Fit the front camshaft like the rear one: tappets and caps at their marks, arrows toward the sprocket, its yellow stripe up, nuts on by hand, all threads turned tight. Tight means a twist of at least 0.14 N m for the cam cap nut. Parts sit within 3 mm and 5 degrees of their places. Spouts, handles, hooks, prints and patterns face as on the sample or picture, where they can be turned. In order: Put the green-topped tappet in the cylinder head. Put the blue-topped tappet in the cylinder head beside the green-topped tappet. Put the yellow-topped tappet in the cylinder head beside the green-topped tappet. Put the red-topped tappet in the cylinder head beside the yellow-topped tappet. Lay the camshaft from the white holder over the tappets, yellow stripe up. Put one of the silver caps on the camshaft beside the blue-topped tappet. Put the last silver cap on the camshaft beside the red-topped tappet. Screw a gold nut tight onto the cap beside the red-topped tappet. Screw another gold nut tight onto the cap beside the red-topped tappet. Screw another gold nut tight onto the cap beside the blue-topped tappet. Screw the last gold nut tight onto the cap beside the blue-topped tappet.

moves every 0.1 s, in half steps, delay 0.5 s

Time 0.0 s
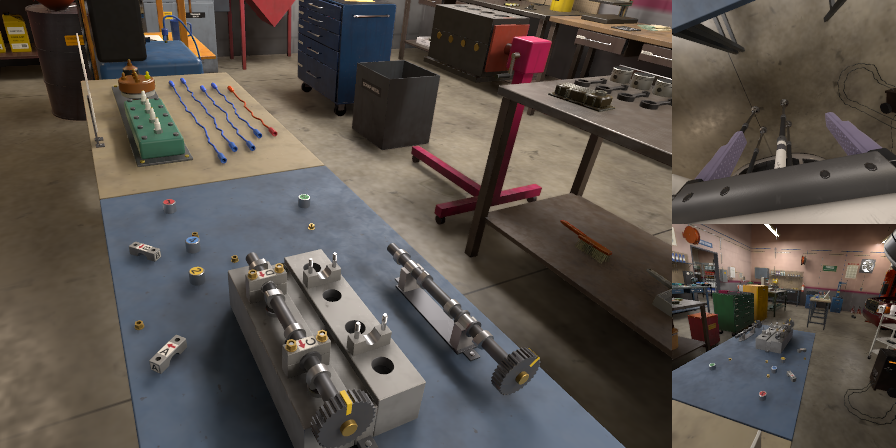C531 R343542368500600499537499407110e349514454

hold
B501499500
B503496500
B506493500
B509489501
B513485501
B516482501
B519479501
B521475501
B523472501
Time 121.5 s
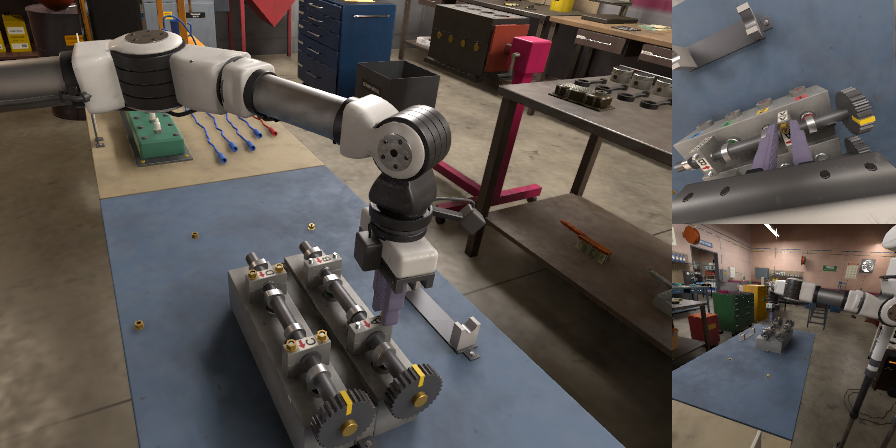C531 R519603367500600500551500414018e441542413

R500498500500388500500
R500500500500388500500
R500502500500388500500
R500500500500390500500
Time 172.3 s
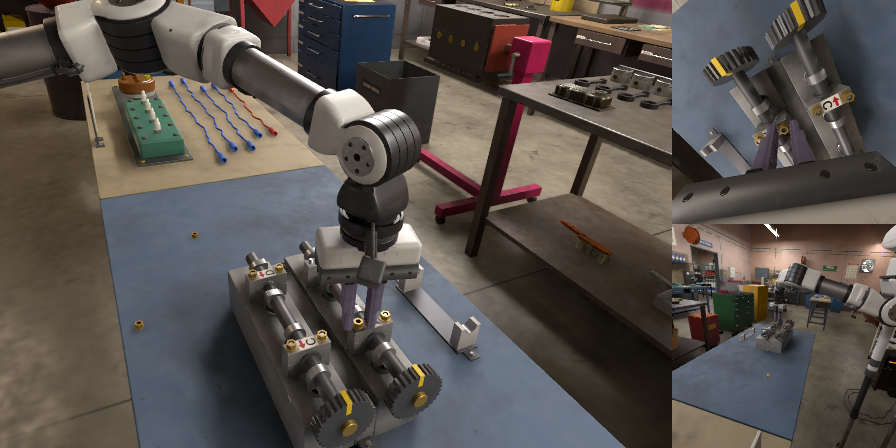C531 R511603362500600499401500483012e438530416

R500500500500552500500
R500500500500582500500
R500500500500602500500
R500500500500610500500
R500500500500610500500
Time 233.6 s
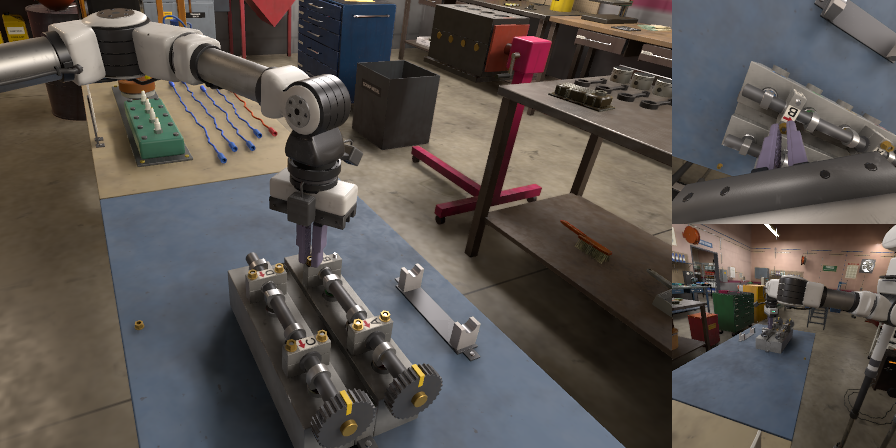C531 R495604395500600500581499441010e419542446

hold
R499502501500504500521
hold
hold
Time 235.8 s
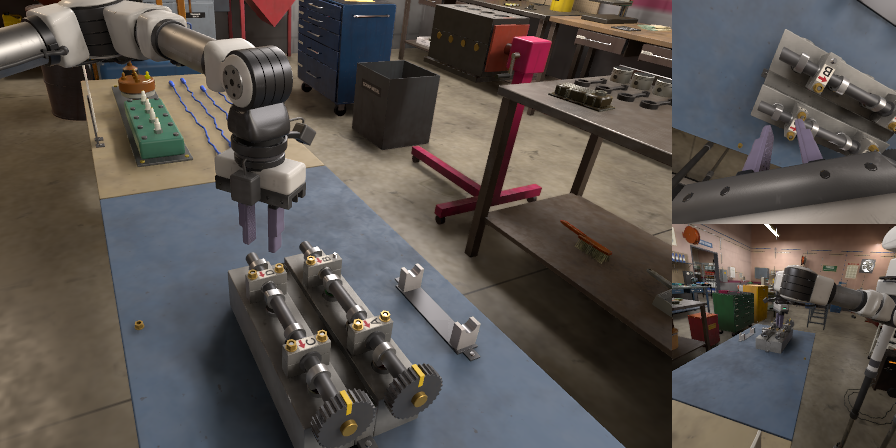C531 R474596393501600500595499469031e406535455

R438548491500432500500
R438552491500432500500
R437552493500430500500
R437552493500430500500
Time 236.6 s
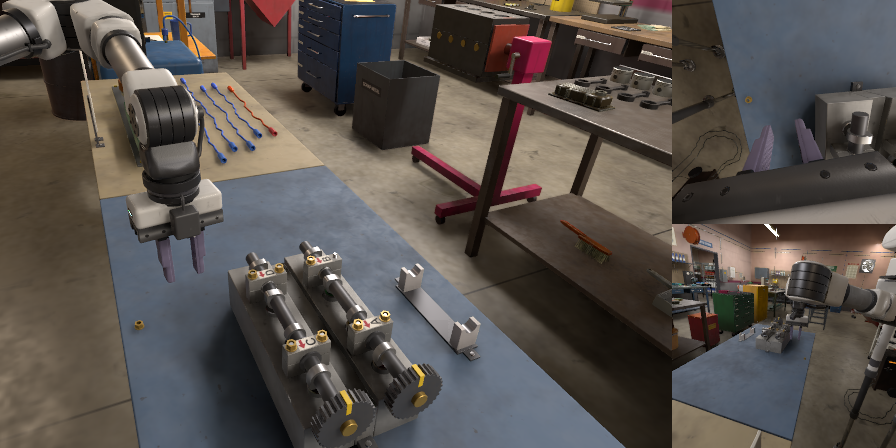C531 R447611390500600500575500566031e393536462

R487512498500484500500
hold
hold
R500516500
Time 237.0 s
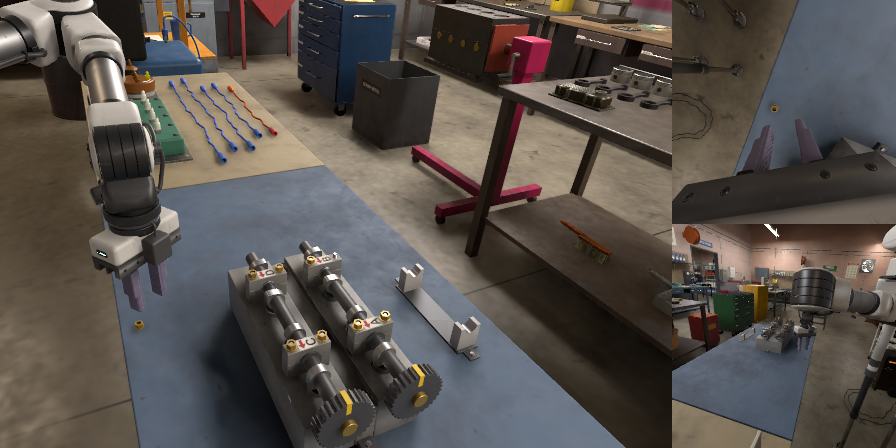C531 R434621388500600500537500593031e390541464

R500534500
R500536500
R500526500
R499514499
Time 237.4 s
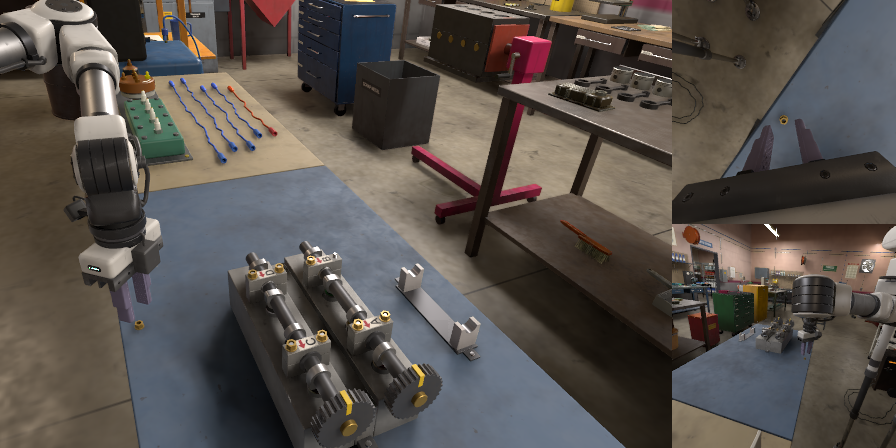C531 R432624388500600500527500596031e389542465

hold
hold
hold
R500500500500500500469
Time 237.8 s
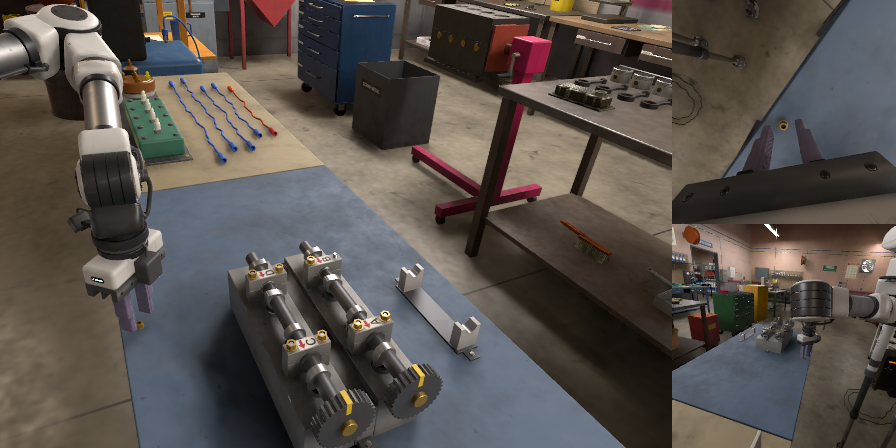C531 R432630388500600500527500596031e390546465

hold
hold
hold
hold
hold
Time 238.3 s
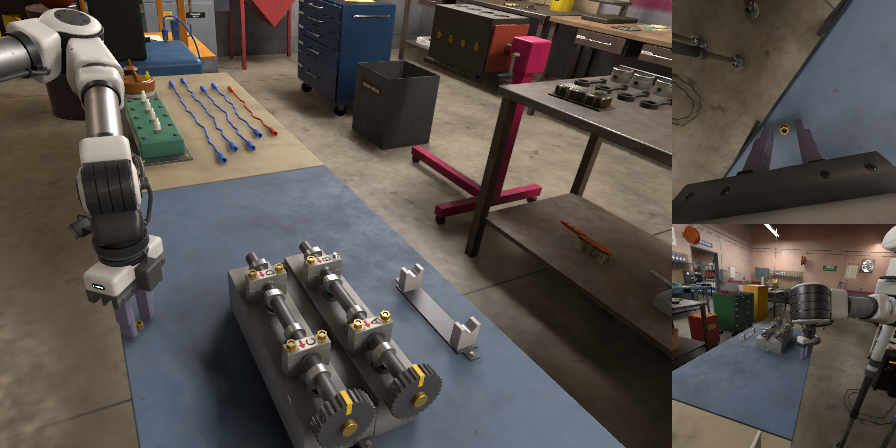C531 R431631387500600500527500596031e391546464

R503488500
R503470500500498500500
R520452504500482500500
R548440508500458500500
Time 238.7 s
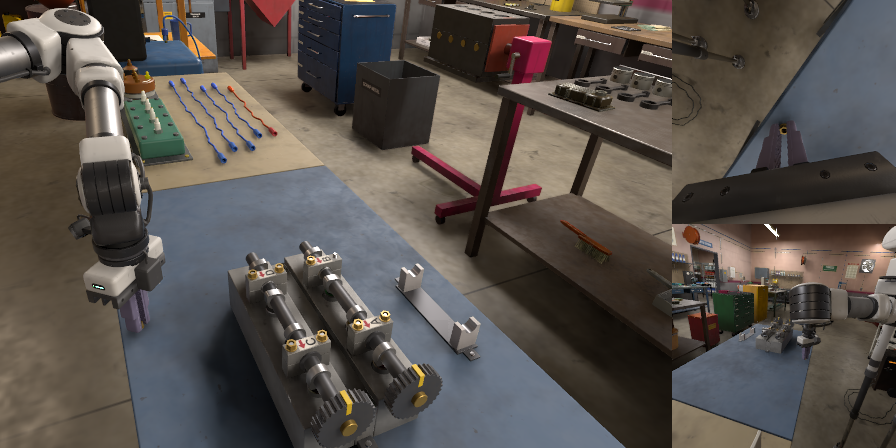C531 R431631387500600500527500596010e391546464

R570436512500440500500
R579436512500432500500
R580436514500430500500
R581436515500432500500
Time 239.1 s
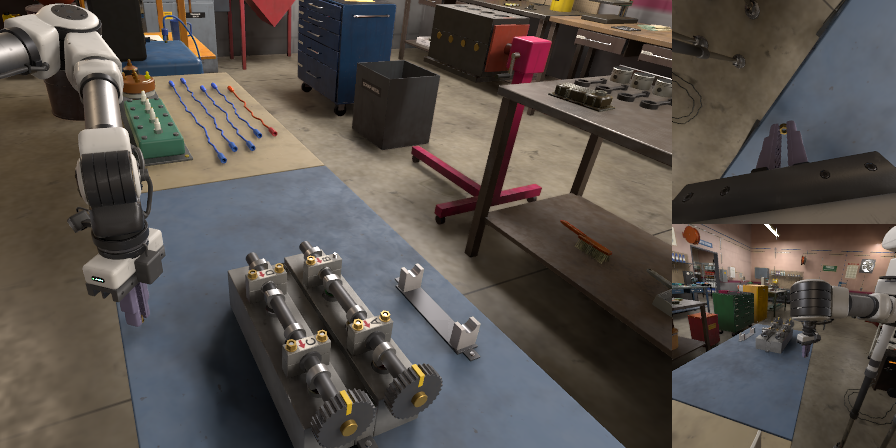C531 R433625388500600500522500598010e390543464

R581440515501432499500
R580448514501430499500
R580458514501430499500
R580466514500430500500
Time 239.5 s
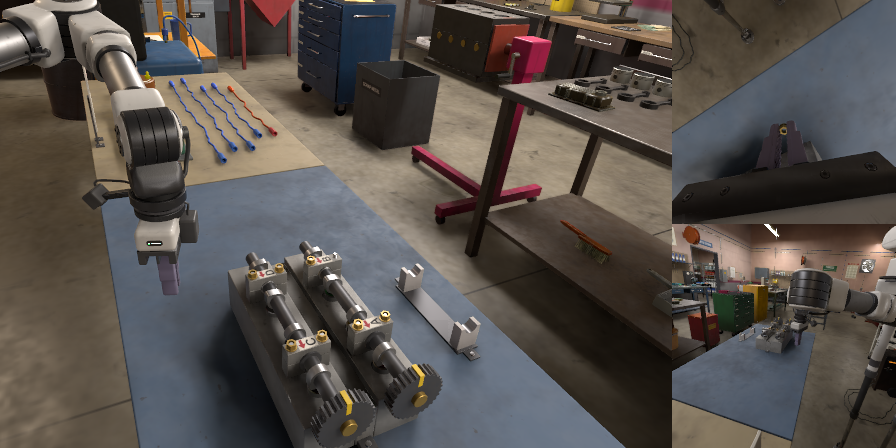C531 R449611390500600500473500596010e395537462

R580476514500432500500
R580484514501432499500e545498470
R580492514501430499500e543500470
R580500514501430499500e544500465
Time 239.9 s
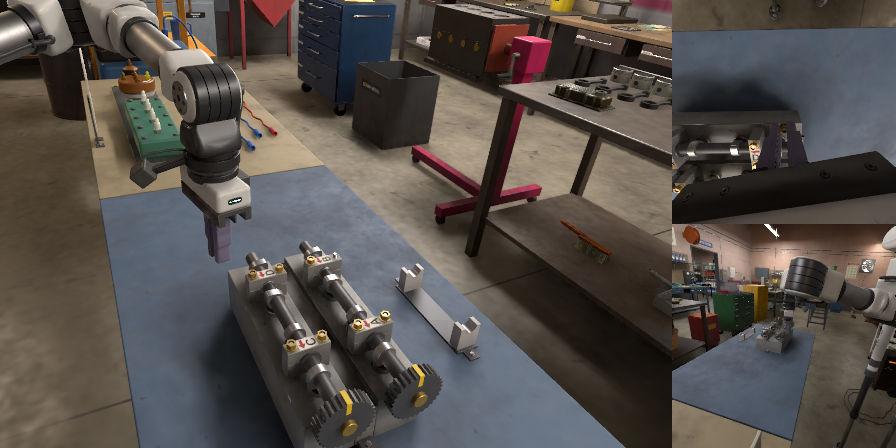C531 R467599393500600500428500570010e402531457

R580504514501432499500
R577504514501434499500
R565502512501444499500
R546502509501460499500
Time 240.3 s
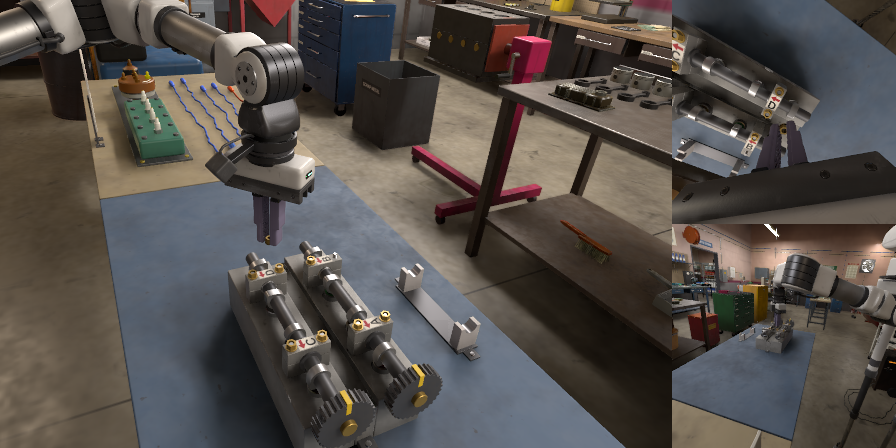C531 R485595396499600499403500524010e411529450

R528502504500476497500
hold
R501500501500498500500
hold
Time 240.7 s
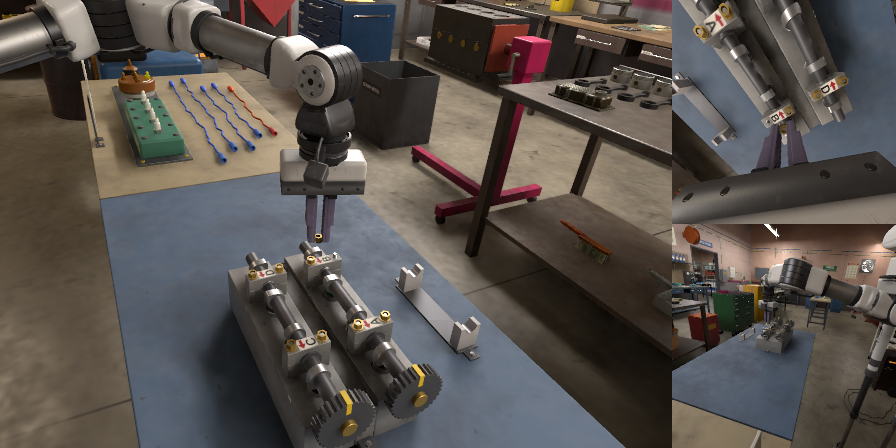C531 R501596399499600500403499477010e421530442

hold
R499512499500504500500
R499522499
R500526500500502500500
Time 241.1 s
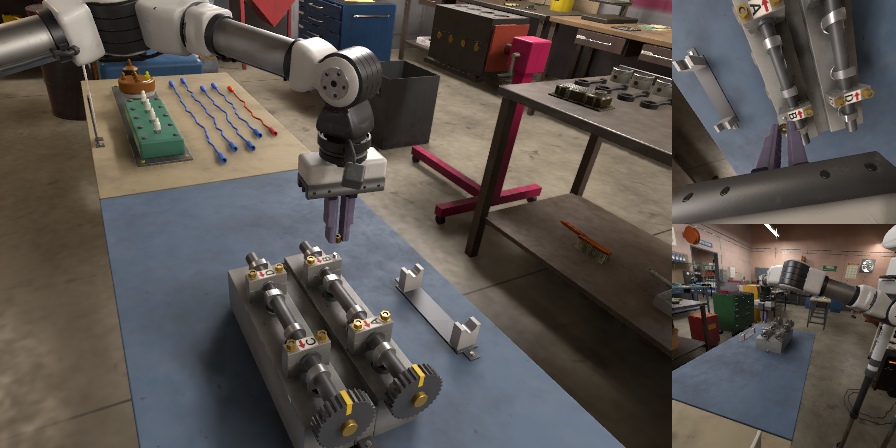C531 R504596400500600500406500466010e423531440

R500524500
R499518499
R500510500
R500506500
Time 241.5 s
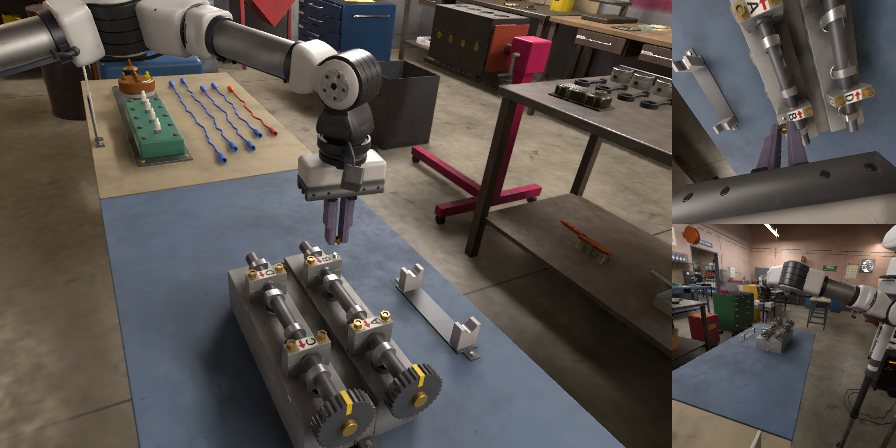C531 R504598399500600500405500468010e423532440

hold
hold
R500502500500536500500
R500502500500574500500
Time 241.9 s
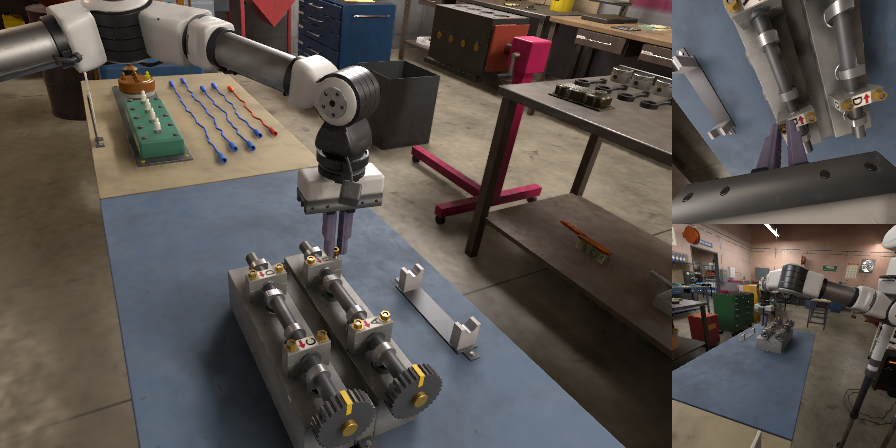C531 R504602399500600500405500468010e423534440

R500502500500596500500
R500502500500606500500
R500502500500610500500
R500502500499612501500
R500502500499612501500
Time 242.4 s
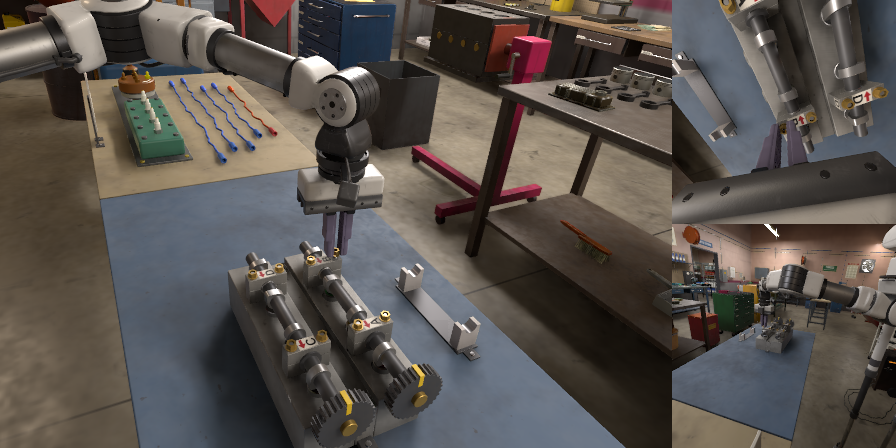C531 R504602399500600500401500485010e423534440

R500502500500612500500
R500502500500612500500
R500502500499612501500
R501502499500612500500
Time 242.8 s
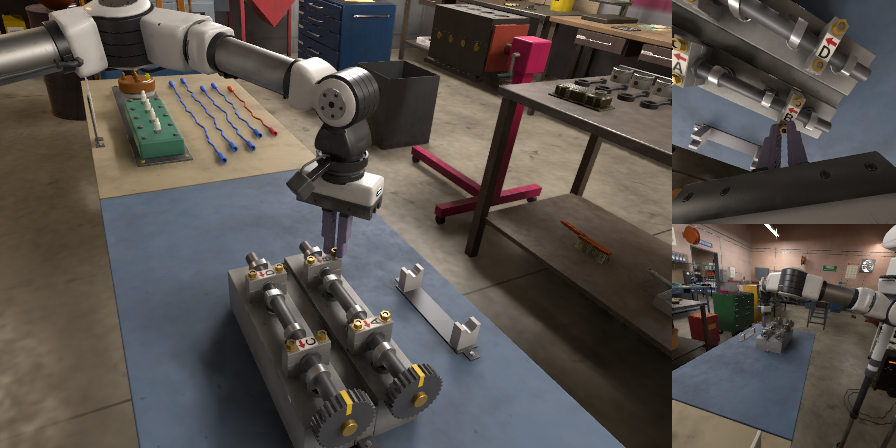C531 R504602399500600500420500559010e423537441

R501502499500612500500
R501502499499612501500
R501502499500612500500
R501502499500612500500
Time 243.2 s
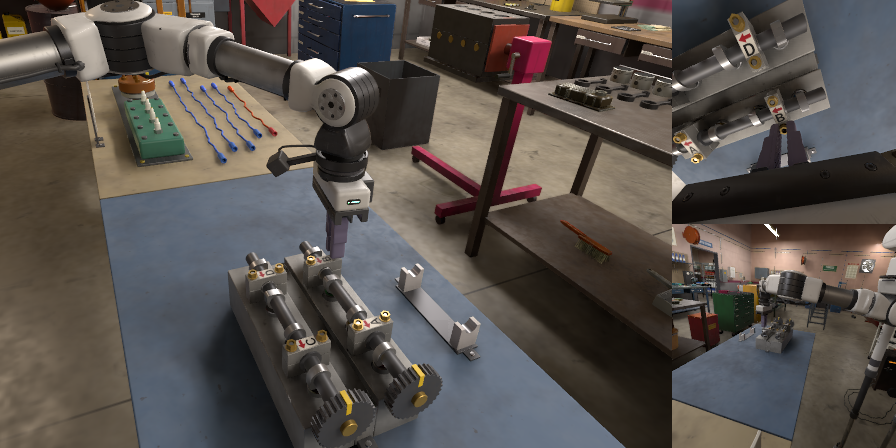C531 R504602399500600500491500600010e423539441

R501502499500612503500
R501502499501612501500
R501502499500612500500
R501502499499610501500
